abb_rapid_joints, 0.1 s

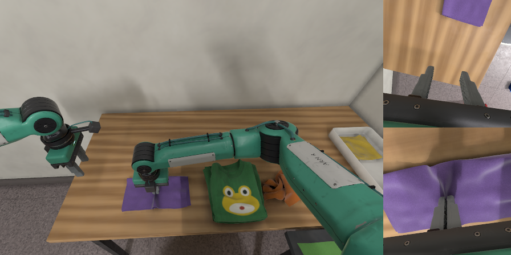R joints 68 3 -98 93 68 -83 92, 446 114 783, -1 -1 -100, 1 -100 1, 2. L joints 88 68 -96 123 85 -83 -30, 466 325 937, -1 -1 -100, -100 -9 1, 45. Torso joints 640. Base. Head -3 46. Camera 136 -2 1432, 69 -4 -72, -5 -100 0
T_ROB_R: MoveAbsJ [68.1,3.3,-97.7,92.7,67.6,-82.8,91.8], vmax, fine, tool0;
T_ROB_R: g_MoveTo 2.2;
T_ROB_L: MoveAbsJ [87.5,68.3,-95.9,123.0,85.1,-83.4,-29.7], vmax, fine, tool0;
T_ROB_L: g_MoveTo 44.9;
Set_torso [640.1];
Set_base [0.0,0.0,0.0];
Set_head [-3.0,45.7];

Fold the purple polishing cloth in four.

T_ROB_R: MoveAbsJ [69.2,3.5,-96.5,94.1,68.8,-84.4,92.3], vmax, fine, tool0;
T_ROB_R: g_MoveTo 3.0;
